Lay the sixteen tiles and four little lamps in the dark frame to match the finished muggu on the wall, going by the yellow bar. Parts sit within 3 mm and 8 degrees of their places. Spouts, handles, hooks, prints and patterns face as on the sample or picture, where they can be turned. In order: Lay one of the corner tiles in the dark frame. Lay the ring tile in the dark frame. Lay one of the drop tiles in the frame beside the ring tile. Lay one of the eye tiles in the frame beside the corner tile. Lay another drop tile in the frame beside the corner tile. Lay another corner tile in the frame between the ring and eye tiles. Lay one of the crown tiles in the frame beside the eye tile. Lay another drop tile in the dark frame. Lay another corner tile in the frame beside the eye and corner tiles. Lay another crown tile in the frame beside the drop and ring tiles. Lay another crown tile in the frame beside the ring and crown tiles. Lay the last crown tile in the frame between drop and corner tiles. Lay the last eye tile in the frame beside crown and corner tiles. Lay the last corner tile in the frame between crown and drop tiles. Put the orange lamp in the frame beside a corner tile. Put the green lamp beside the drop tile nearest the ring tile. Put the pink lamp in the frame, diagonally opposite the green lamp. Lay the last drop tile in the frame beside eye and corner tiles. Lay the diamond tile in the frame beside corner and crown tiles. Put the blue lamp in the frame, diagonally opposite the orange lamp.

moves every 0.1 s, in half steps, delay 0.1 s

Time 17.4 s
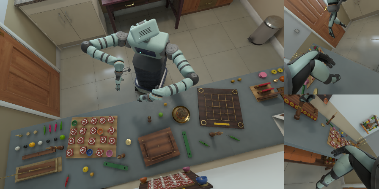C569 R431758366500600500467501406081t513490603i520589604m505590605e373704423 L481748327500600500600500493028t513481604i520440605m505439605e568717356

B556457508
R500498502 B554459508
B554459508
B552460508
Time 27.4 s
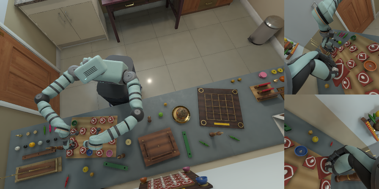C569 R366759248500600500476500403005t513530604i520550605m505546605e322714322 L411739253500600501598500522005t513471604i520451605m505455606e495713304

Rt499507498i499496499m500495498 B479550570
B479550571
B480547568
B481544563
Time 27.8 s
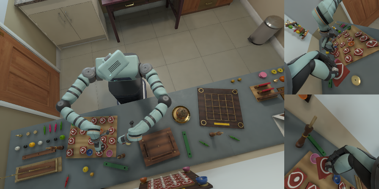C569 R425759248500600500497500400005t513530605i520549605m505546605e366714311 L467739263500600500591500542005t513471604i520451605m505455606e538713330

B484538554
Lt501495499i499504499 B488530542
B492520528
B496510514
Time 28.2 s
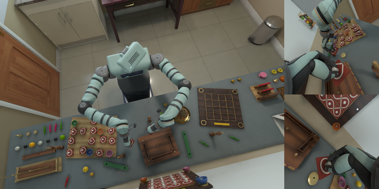C569 R466759257499600500512500401006t513529605i519549605m505546605e393714309 L506739278499600500583501555005t513471604i520452605m505455606e561713351

B500506509
B504512516
B506523530
B508534545
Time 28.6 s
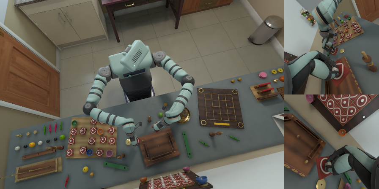C569 R476759257501600500517500401006t513529605i519549605m505546605e407714306 L515739280501600501581499559005t514472605i520452605m505455606e572713357

B510543557
R507494507 B511549565
B511552569
B511553570
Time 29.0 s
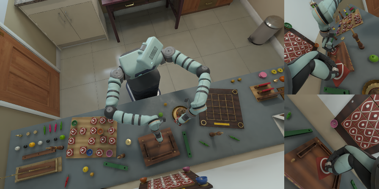C569 R529759266500600500535500406006t513529605i519549605m505546605e452714301 L563740295499600500569500573005t514472605i520452605m505455606e605713383

B511551568
B510547563
Lt500494498m500501499 B509540554
B507531542
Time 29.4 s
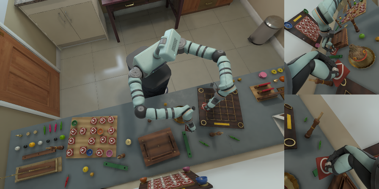C569 R582759286500600500553500415006t513529605i519549605m505546605e497714304 L610739322499600500553500585005t514472605i520452605m505455606e632713414

B505521528
B503510513
hold
hold
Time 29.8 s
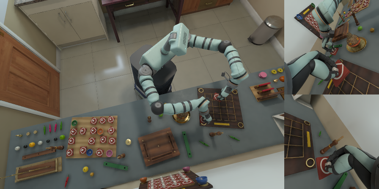C569 R600759296500600500559500419006t513529605i519549605m505546605e509714307 L625739334499600500547500588005t513471604i520452606m505455606e638713423

hold
hold
hold
hold
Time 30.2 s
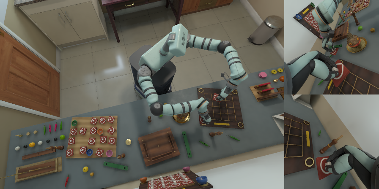C569 R599759295500600500558500419006t513529605i519549605m505546605e510714307 L624739333499600500547500588005t513471604i520452606m505455606e638713423

hold
R510502515 L514512502500496500500
R527508532498500500500 L535532505498492500500
R546514548496500501500 L556550508498486498500
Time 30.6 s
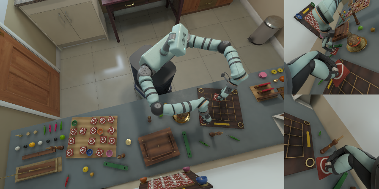C569 R601760297500600500558500419006t513529605i519549605m505546605e513714308 L626742333499600500545500589005t513471604i520452606m505454606e639715424

R558520560494500501500 L570562508498482498500
R562524565 L576568509496482499500
R563526567496500499500 L576570509496482499500
R558532566494500499500 L570574506498482498500t500494498i498505498m500503499
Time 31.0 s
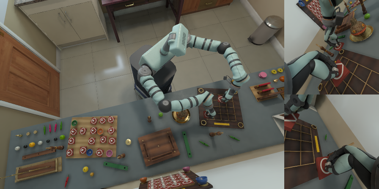C569 R614765310499600497558498419006t513529605i519549605m505546605e528717315 L642756334500600498533502594005t513471604i520452606m505454606e642724428

R554540561 L563578505498482498500t500493498
R541554546496500499500 L549582505496482499500t501492498i499506498e502542502
R527564530496500499500 L533582503496482499500
R510556515 L514568502498488498500
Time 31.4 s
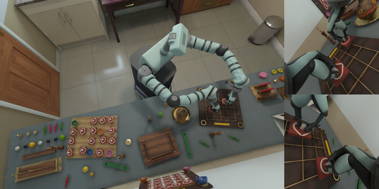C569 R625776321499600493558495419006t513529605i519549605m505546605e540724323 L656775335500600496520504598005t513471604i520452605m505455606e643733430

R501540504 L500546502
R496520501 L496522501t500494498i499504498m500502499
hold
L496496503
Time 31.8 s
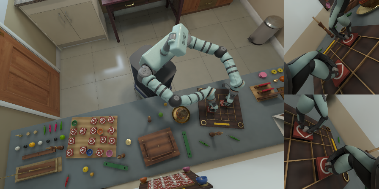C569 R626784322500600493558494419006t513529605i519549605m505546605e541728324 L657784334501600495516505599005t513471604i521452605m505455606e643737430

hold
hold
R496496501
hold
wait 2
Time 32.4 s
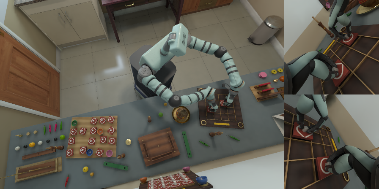C569 R626784322500600493558494419006t513529605i519549605m505546605e541728324 L657784335501600495517505599005t513471604i521452605m505455606e643737430

hold
L496494501
hold
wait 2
R496500503500502500500 L496498501502498498500
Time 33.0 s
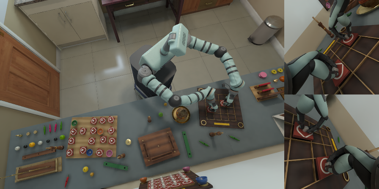C569 R626784322500600493558494419006t513529605i519549605m505546605e541728324 L657784335501600495517505599005t513471604i521452605m505455606e643737430

R496504503502506500500 L494502501504496497500
R498508502 L494508503
R498510500 L496510503
R496506501 L498506500500500498500
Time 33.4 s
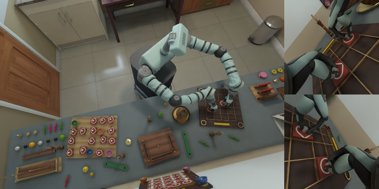C569 R626787323499600494556495417006t513529605i519549605m505546605e542729325 L657786335502600497515503599005t513471604i521452605m505455606e643737430

R496502501
hold
hold
hold
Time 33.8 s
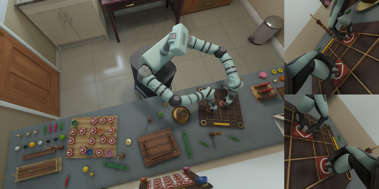C569 R626787323499600493556495417006t513529605i519549605m505546605e542729324 L657787335503600497515503599005t513471604i521452605m505455606e643737430

Rt499504499i500498499m500498499 L496500501t501497499i499502499m500501499
R496498501t500501500i500499500m500499500 Lt500501500i500501500m500501500
Rt500499500i500501500m500501500 L496498503i500499500m500499500
R498494500t500498500i500502500m500502500 L496494503t500501500i500498500m500498500
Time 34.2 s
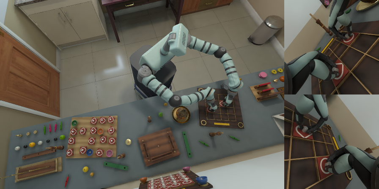C569 R626788323499600493556495417007t513528605i520550606m505547605e541729324 L657787335503600497515503599007t513473604i521451605m505454606e643738430

R498476502t500498500i500503500m500503500e503486504 L498474500t500502500i500497500m500497500
R496454503500496500500t500497500i500503500m500503500 L496450501t500503500i500497500m500496500
R490440501500484500500t500493500i500508500m500510500 L486426504500496502500t500508500i500492500m500488500
R486436504502472502500t500492500i500508500m500511500 L477408506502492502500t500508500i500492500m500488500
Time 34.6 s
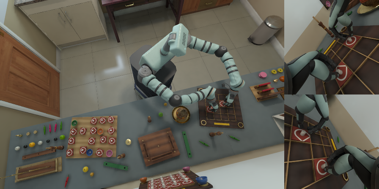C569 R626780323500600493561495421015t512525605i520554605m505551605e540724323 L656778335502600497514503599015t513476604i521447605m505449606e644733431

R481438505502468502500 L463402508502490502500t500505500i500493500e500442502
R475438506502466502500 L453406509502490502500e497438509
R469440507502464502500 L447410510502490502500
R467444509504464501500 L445412510502492502500i499499500
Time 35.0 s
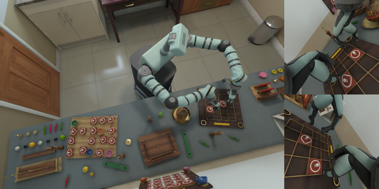C569 R621767324500600495579497439029t512519605i520560605m505560605e531718317 L647758337502600498506502600028t513481604i521440605m505440606e643719434

R465446509504466501500 L443416511502492502500
R463446510502466502500 L447422510502492502500
R461446512502464502500 L457438508502494502500
R459448512504464501500 L469456507500496502500
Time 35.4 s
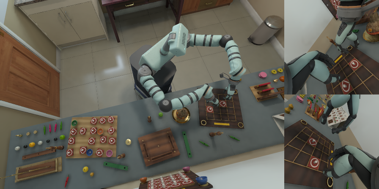C569 R613755327500600496593498462029t512519605i520560605m505560605e521715311 L636742339501600500500500600029t513481604i520440605m505440606e642709435

R459448510504466501500 L484476504500498502500
R461448510502466502500 L494492503
R463450512502466502500
R465452511504468501500
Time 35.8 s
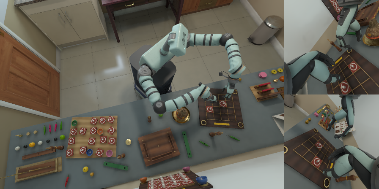C569 R605745329500600498599500488029t512519605i520560605m505560605e512713308 L634739339500600500499500600029t513481604i520440605m505440606e641708435

R471462508504476499500
R481474507502484500500
R488484504500490500500
hold
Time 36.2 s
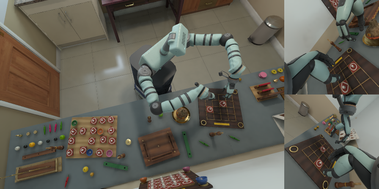C569 R601739330501600500600499502029t512519605i520560605m505560605e509712307 L634739339500600500499500600029t513481604i520440605m505440606e641708435

hold
hold
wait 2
B500496495
B500489486
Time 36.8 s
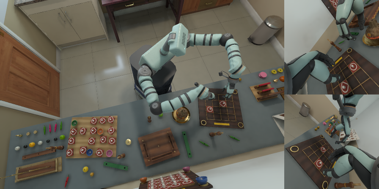C569 R600739330500600500600500502029t512519605i520560605m505560605e507712307 L634739339500600500500500600029t513481604i520440605m505440606e641708434

B499482476
B498474466
B498467456
B497461448
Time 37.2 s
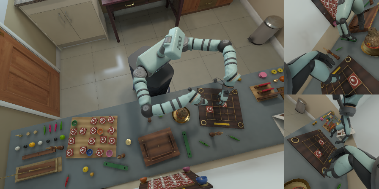C569 R580739314501600500600499492029t512519605i520560605m505560605e485712301 L614739319500600500510500600029t513481604i520440605m505440606e631707413

B496456441
B496451435
B495447429
B495444425
